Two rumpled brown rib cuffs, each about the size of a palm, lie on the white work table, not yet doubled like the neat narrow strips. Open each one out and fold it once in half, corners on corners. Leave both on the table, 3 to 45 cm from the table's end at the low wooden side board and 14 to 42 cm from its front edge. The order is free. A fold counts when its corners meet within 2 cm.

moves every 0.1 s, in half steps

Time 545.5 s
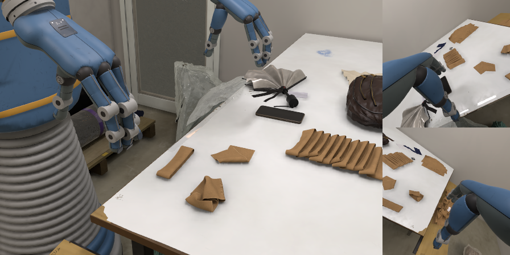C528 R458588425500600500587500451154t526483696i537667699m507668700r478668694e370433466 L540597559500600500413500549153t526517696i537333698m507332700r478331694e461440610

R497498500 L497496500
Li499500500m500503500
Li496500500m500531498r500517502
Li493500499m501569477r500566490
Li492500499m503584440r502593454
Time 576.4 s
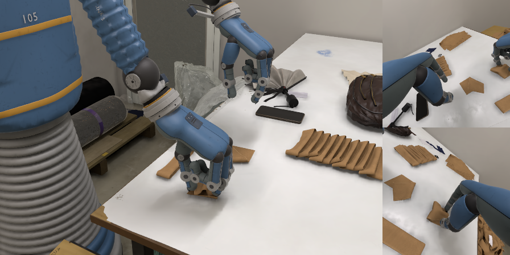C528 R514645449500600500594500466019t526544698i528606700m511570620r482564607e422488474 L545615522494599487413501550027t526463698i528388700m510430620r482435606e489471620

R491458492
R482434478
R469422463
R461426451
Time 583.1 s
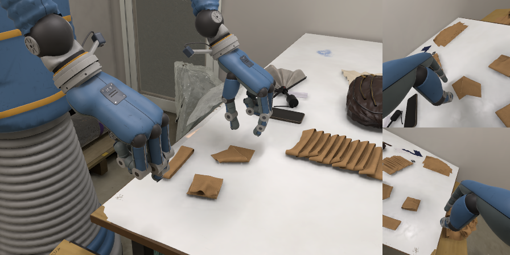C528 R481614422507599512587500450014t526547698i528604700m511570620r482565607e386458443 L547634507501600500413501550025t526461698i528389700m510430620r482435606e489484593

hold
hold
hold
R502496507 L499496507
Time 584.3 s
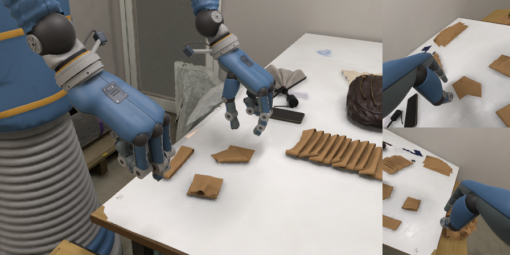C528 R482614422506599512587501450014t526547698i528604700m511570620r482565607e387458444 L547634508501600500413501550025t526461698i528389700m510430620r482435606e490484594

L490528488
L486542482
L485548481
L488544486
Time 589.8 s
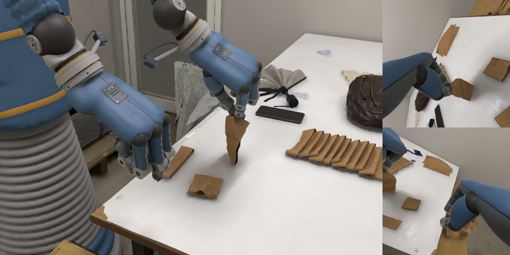C528 R482614422506599512587501450014t526547698i528604700m511570620r482565607e387458444 L537613486528588539418501557000t527444699i532419699m511428601r482431590e463478558

L483508465504506498500e531558496
L504524504486504509500e552534535
L521534536474502517500e569514569
L534542561466502523500e583506596
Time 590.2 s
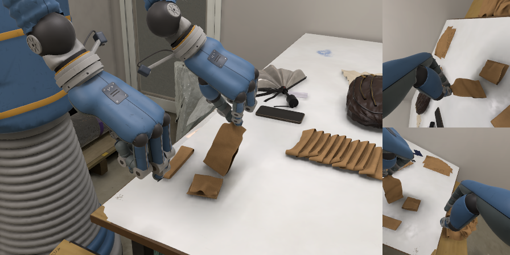C528 R482614422507599512587500450014t526547698i528604700m511570620r482565607e387458445 L536616482528588538419500559000t527444699i532419699m511428601r482431590e468483560

L541546576463500526500e590508612
L543550583463500526500e590518618
L542556585467500524500e584532612
L540562583470500521500e578546607
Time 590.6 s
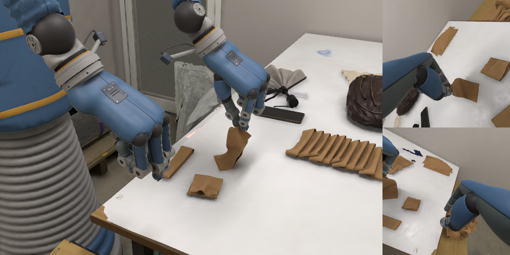C528 R482614422507599512587500450014t526547698i528604700m511570620r482565607e387458444 L542624493516597519419501559000t527444699i532420699m511428601r482431590e481482578

L539566579474500520500e572558599
L537566578477498517500e566566596
L539566576478498515500
L537562575482498511500
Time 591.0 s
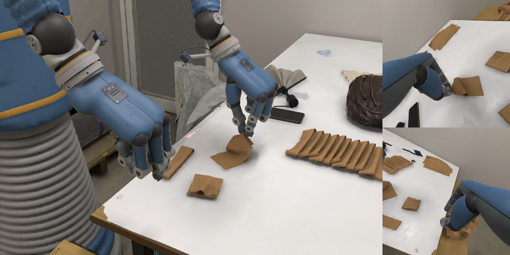C528 R482614423507599512587500450014t526547698i528604700m511570620r482565607e387458444 L548636504506600506419501559000t527444699i532420699m511428601r482431590e493490595

L534556569486500509500
L528544558492500506500
L522530547
L514518532
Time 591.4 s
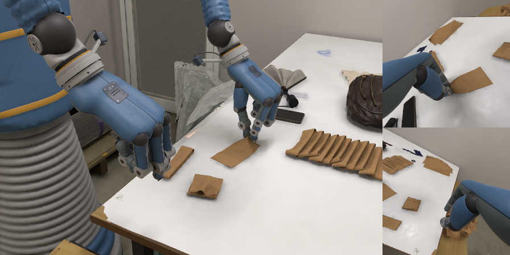C528 R482614423507599512587500450014t526547698i528604700m511570620r482565607e387458444 L554644514501600500419501559000t527444699i532420699m511428601r482431590e498498607

hold
L500502508
hold
hold
hold
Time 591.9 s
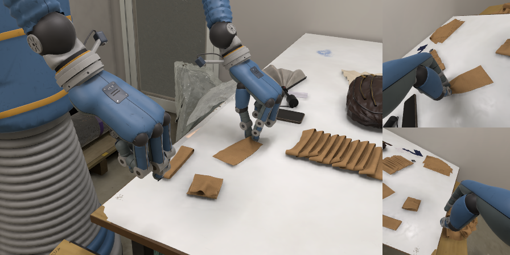C528 R482614423506599512587501450014t526547698i528604700m511570620r482565607e387458444 L555646516501600500419501559000t527444699i532420699m511428601r482431590e499500609

hold
hold
L496498502
L496498499
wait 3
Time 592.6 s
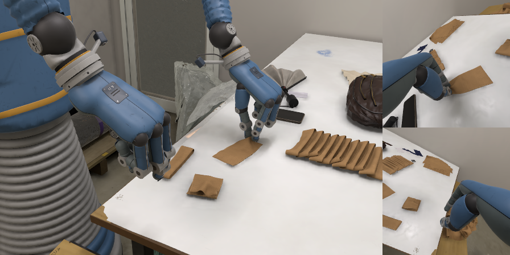C528 R482614423506599512587501450014t526547698i528604700m511570620r482565607e387458444 L555646515501600500419501559000t527444699i532420699m511428601r482431590e499500608

hold
hold
L497494503
L497476503497498500500
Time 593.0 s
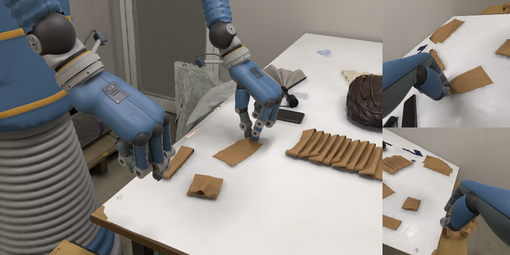C528 R482614423506599512587501450014t526547698i528604700m511570620r482565607e387458444 L555645515501600500419501559000t527444699i532420699m511428601r482431590e499500608

L497454503
L496424502500496500500
L496404502500494500500
L494390500501492501500e463412466
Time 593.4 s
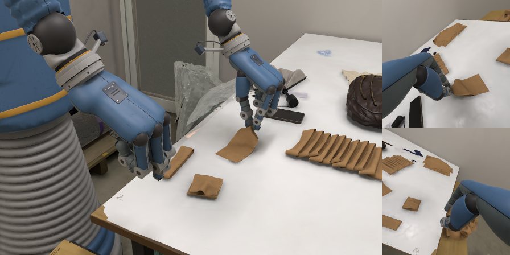C528 R482614423506599512587501450014t526547698i528604700m511570620r482565607e387458444 L555634515502600498418502557000t527444699i532420699m511428601r482431590e497493610

L494386497501490501500e457408464
L490394491503486503500
L487410485504482501500
L479442473504480501500
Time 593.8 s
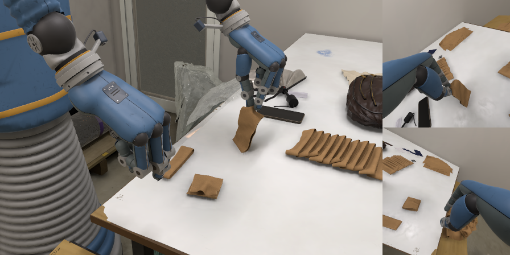C528 R482614423506599512587501450014t526547698i528604700m511570620r482565607e387458444 L554617513501600498413502550000t527444699i532420699m511428601r482431590e491478608

L474474463503482500500
L468504452
L464522445
L462532441
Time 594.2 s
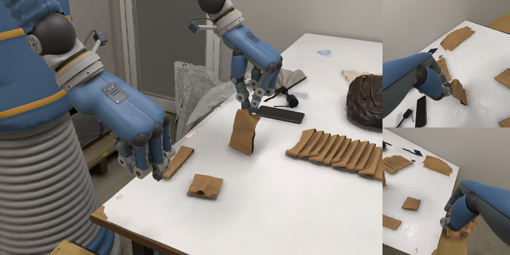C528 R482614423506599512587501450014t526547698i528604700m511570620r482565607e387458444 L549618505501600500410501544000t527444699i532420699m511428601r482431590e487476599

L461534439
L463532439e500550438
L464530442
L467526450
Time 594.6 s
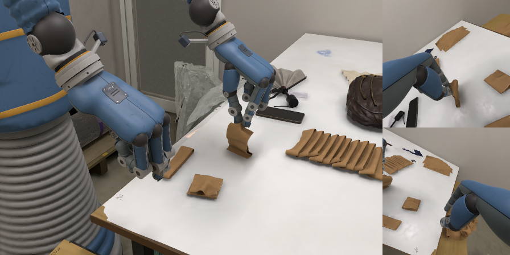C528 R482614422506599512587500450014t526547698i528604700m511570620r482565607e387458444 L543624495501600500410501544000t527444699i532420699m511428601r482431590e486481589

L474520460
L482512475
hold
hold
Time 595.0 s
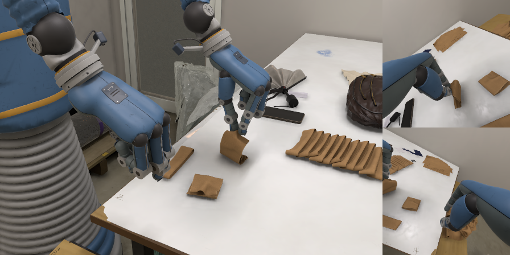C528 R482614422506599512587501450014t526547698i528604700m511570620r482565607e387458444 L541626490501600500410501544000t527444699i532420699m511428601r482431590e485484584

hold
hold
hold
hold
L499496504
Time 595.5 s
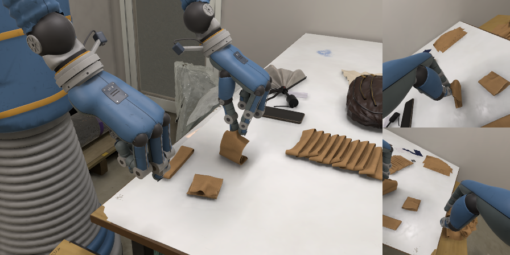C528 R482614422506599512587501450014t526547698i528604700m511570620r482565607e387458444 L541626490501600500410501544000t527444699i532420699m511428601r482431590e485484584

L500496506
hold
hold
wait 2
L492510503500502500500
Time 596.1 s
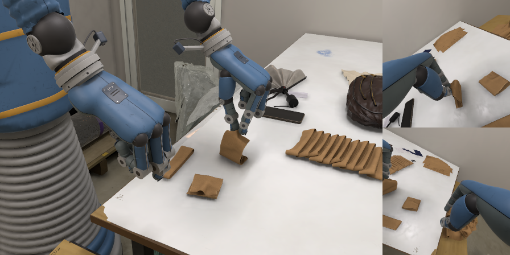C528 R482614422506599512587501450014t526547698i528604700m511570620r482565607e387458444 L541626490501600500410501544000t527444699i532420699m511428601r482431590e485483584

L487524505500506500500
L480544506500512500500
L478554509500514500500
L481560512500514500500
